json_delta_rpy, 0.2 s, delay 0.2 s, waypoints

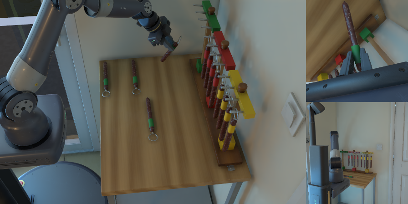R 617 318 197, 56 1 -83, 39 88 28, 17. Base. Camera 412 -746 1078, 8 65 -75, 99 -11 1

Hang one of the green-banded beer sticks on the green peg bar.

{"arm": {"position": {"x": 23.5, "y": 3.6, "z": 32.8}, "rotation": {"roll": -10.7, "pitch": -9.1, "yaw": 10.9}, "grip": 0.14}, "base": {"forward": -0.3, "left": 0.3, "turn_left": 0.0}}
